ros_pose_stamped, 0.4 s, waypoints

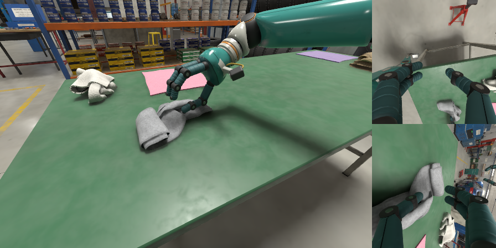R 497 -66 883, -28 78 -56, -19 52 83, 43, tips 0 -30 146, 12 29 147, -12 29 146. L 379 341 1001, 0 0 -100, 100 -3 0, 45, tips 0 32 145, 12 -30 146, -12 -31 146. Base. Head -11 37. Camera 193 -17 1045, 78 -16 -60, -20 -98 0
right_pose: {position: {x: 0.4973, y: -0.0660, z: 0.8834}, orientation: {x: 0.152, y: -0.869, z: -0.464, w: 0.079}}
right_gripper: {position: 0.0425}
right_thumb: {thumb_x: 0.0000, thumb_y: -0.0304, thumb_z: 0.1455}
right_index: {index_x: 0.0115, index_y: 0.0293, index_z: 0.1466}
right_middle: {middle_x: -0.0115, middle_y: 0.0291, middle_z: 0.1465}
left_pose: {position: {x: 0.3792, y: 0.3409, z: 1.0007}, orientation: {x: -0.716, y: -0.698, z: -0.001, w: 0.000}}
left_gripper: {position: 0.0453}
left_thumb: {thumb_x: 0.0000, thumb_y: 0.0318, thumb_z: 0.1454}
left_index: {index_x: 0.0115, index_y: -0.0304, index_z: 0.1463}
left_middle: {middle_x: -0.0115, middle_y: -0.0309, middle_z: 0.1463}
base: {forward: 0.0000, left: 0.0000, turn_left: 0.000}
head: {pan: -0.201, tilt: 0.648}

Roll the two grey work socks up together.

right_pose: {position: {x: 0.4977, y: -0.0670, z: 0.9170}, orientation: {x: 0.166, y: -0.950, z: -0.260, w: 0.047}}
right_gripper: {position: 0.0422}
right_thumb: {thumb_x: 0.0000, thumb_y: -0.0309, thumb_z: 0.1458}
right_middle: {middle_x: -0.0115, middle_y: 0.0292, middle_z: 0.1464}
left_pose: {position: {x: 0.3793, y: 0.3410, z: 1.0008}, orientation: {x: -0.716, y: -0.698, z: -0.001, w: 0.000}}
left_gripper: {position: 0.0454}
left_thumb: {thumb_x: 0.0000, thumb_y: 0.0323, thumb_z: 0.1454}
left_index: {index_x: 0.0115, index_y: -0.0304, index_z: 0.1462}
left_middle: {middle_x: -0.0115, middle_y: -0.0309, middle_z: 0.1464}
base: {forward: 0.0000, left: -0.0001, turn_left: 0.000}
head: {pan: -0.202, tilt: 0.646}
